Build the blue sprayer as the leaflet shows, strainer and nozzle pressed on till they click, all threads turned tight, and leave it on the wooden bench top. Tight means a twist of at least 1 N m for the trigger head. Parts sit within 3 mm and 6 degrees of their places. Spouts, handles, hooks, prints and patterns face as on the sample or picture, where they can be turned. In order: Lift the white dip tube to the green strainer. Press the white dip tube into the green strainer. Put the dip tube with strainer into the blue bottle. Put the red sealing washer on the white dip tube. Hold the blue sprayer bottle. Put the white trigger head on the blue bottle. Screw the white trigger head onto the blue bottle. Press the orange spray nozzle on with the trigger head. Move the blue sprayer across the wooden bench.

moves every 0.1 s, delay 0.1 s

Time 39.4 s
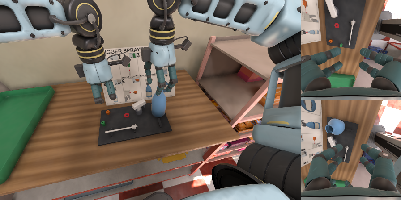C545 R506558325500600500542500409034t519477631i519528632m481528632r481472632e579520310 L463572318500600500529500404031t519522609i519475610m481475610r481525610e421509254 E475545

Rt500506500i500494500m500494500r500506500 L499567499t500495500i500505499m500505499r500497499
Ri500494500m500494500r500506500 L500566498i500505499m500505499r500495499
Rt500504499i500495499m500495499r500505499 L500565498t500496498i500504497m500504497r500495497e500522516
Rt500508497i500487496m500487496r500513496 L500560498t500499500i500503500m500503500r500497500e502521515
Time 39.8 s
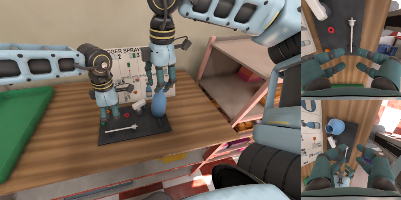C545 R506558325500600500542500409020t519483631i519519631m481519631r481481631e579520310 L463595318500600500522500403020t519517609i519482609m481482609r481519609e420517260 E475545

Rt500499500i500498500m500498500r500502500 L499552498t500497499i500505498m500505498r500495498e503520514
Rt500498500 L499540498t500501501i500499501m500499501r500501501e502517511
Rt500496501 L499528498t500500501i500499501m500499501r500500501e502513508
L499515499t500501501
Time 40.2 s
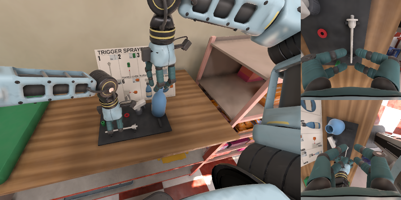C545 R506558325500600500542500409017t519483631i519516631m481516631r481484631e579520310 L463610318500600500522500403018t519517609i519483608m481483608r481517608e420523263 E475545

Ri500501500m500501500r500499500 L500506499
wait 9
L499499498
hold
hold
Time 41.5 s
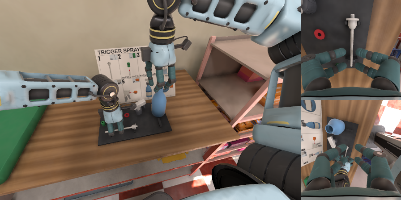C545 R506558325500600500542500409018t519483631i519517631m481517631r481483631e579520310 L463612318500600500522500403018t519517609i519483609m481483609r481517609e420523264 E475545

hold
L501503498
L502506498500501500500
L502509497
L502509498
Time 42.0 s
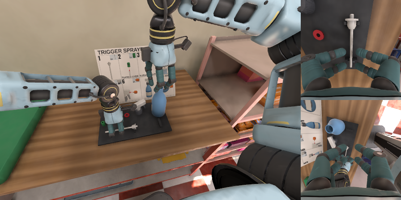C545 R506558325500600500542500409018t519483631i519517631m481517631r481483631e579520310 L464614318500600500522500402018t519517609i519483609m481483609r481517609e421524264 E475545

L501513498
L500517498
L499519498
L500517499
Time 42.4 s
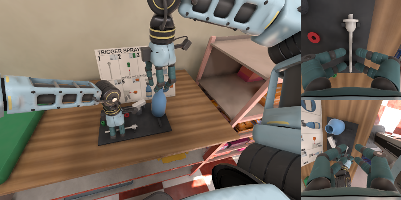C545 R506558325500600500542500409018t519483631i519517631m481517631r481483631e579520310 L464619317500600500522500402018t519517609i519483609m481483609r481517609e421526266 E475545

L500511499
hold
hold
hold
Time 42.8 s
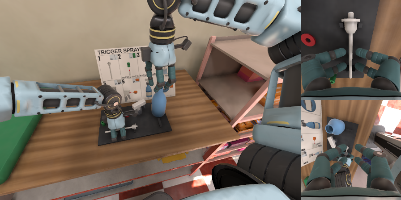C545 R506558325500600500542500409018t519483631i519517631m481517631r481483631e579520310 L464622317500600500522500402018t519517609i519483609m481483609r481517609e422528267 E475545

Lt500495500i500505500m500505500r500495500
hold
Lt500495500i500505500m500505500r500495500
Lt500495500i500505500m500505500r500495500
Lt500495500i500505500m500505500r500495500
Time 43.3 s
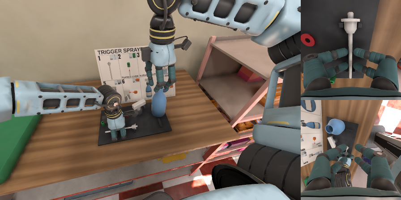C545 R506558325500600500542500409018t519483631i519517631m481517631r481483631e579520310 L464622317500600500522500402009t519512609i519487609m481487609r481512609e422528266 E475545

Lt500495500i500505500m500505500r500495500
Lt500499500i500501500m500501500r500499500
Lt500498497i500504497m500504497r500497497
Lt500496495i500508493m500507494r500493494
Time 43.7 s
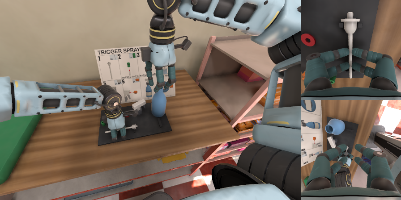C545 R506558325500600500542500409018t519483631i519517631m481517631r481483631e579520310 L464622318500600500522500402003t519509610i519490610m481490610r481509610e422528267 E475545

Lt500494494i500510492m500509492r500491492
Lt500495496i500509493m500508493r500492494
Li500508494m500508494
hold
hold
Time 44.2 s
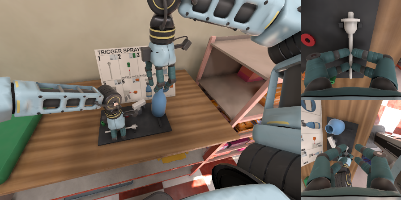C545 R506558325500600500542500409018t519483631i519517631m481517631r481483631e579520310 L464622317500600500522500402002t519508608i519491608m481491608r481508608e422528266 E475545

L499490499
L499480499500500498500
L494468501502498490500e479489486
L489461504504496481500
L483464506507493471500
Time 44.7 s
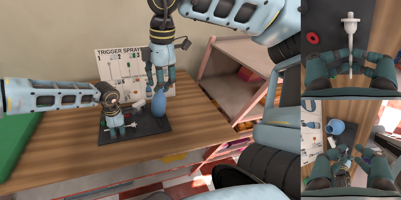C545 R506558325500600500542500409018t519483631i519517631m481517631r481483631e579520309 L464617318503600501522500402002t519508608i519491608m481491608r481508608e419526264 E475545

R497500498500499500500 L479471508510492465500
R489501498500495500500 L477478509512490462500
R477502498500490500500 L477481510513489462500
R460504497500481500500 L478484509514485463500
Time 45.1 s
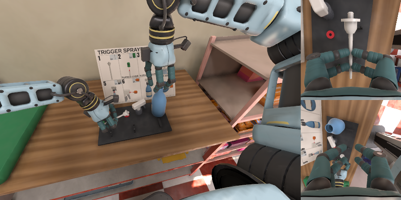C545 R505558324500600500544500410018t519483631i519517631m481517631r481483631e578520310 L459606321538592512530500405002t519508608i519491608m481491608r481508608e399530253 E475545

R445505496500474500500 L479486508515480466500e458540455
R436507495500470500500 L481490506516475470500e467531455
R432507494500468500500 L484492504516470475500
R431508494500467501500e433499505 L487494504517468478500
